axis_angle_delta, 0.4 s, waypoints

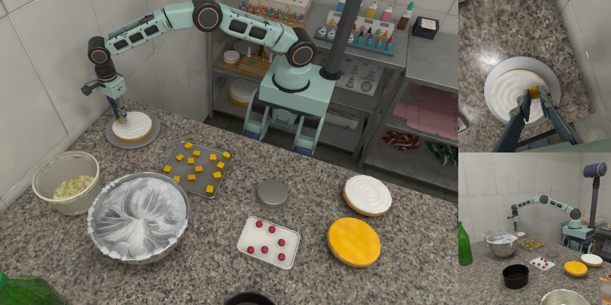R 409 -551 934, -1 1 -100, -19 -98 -1, 19. Base. Camera 1096 137 1784, -61 -22 -76, -37 93 3

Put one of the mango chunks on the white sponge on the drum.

position: 0.1 -0.1 -0.4; rotation: -0.98 -0.18 -0.05 0.3; gripper: 1.8
base: 0.0 0.0 0.0
